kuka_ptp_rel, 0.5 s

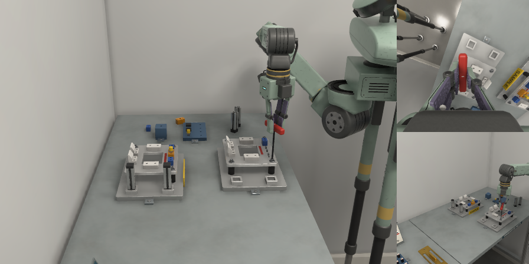R joints 46 119 -52 126 -44 98 153, 454 155 165, 0 0 -100, 85 53 0, 14. Torso joints 569. Base. Camera 527 1350 669, 11 -91 -40, -99 -12 -1

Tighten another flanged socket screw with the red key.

PTP_REL {A1 -3.98, A2 -3.86, A3 1.83, A4 -1.17, A5 -1.31, A6 4.76, A7 -14.90}
GRIP(0.1)
